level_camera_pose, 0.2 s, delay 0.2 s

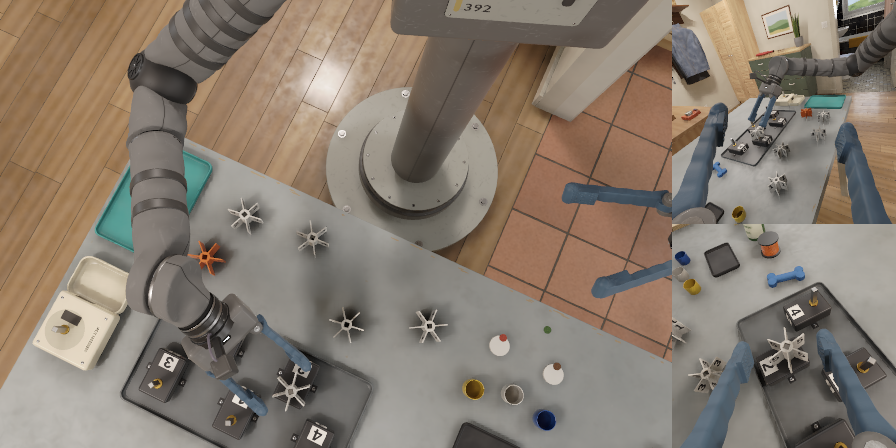R -82 917 -68, 53 66 -53, -71 1 -71, 75. L 313 714 120, -99 9 -7, -3 41 91, 124. Camera 1023, 0 98 19, 100 0 0
R480729233553566447429501429075 L578679280401509493497541591124

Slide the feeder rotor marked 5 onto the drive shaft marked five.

R482731231553566447429500429075
